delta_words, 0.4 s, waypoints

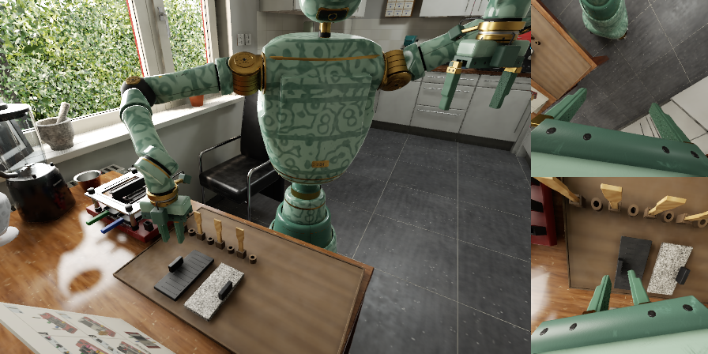R -244 476 523, 0 100 0, 99 0 -14, 31. L 444 141 573, 0 100 0, 99 0 11, 110. Base. Camera 595, 0 49 87, 100 0 0

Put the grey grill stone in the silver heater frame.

R right 136 down 39 near 90 cw 21 L right 0 tipaway 0 B500500500
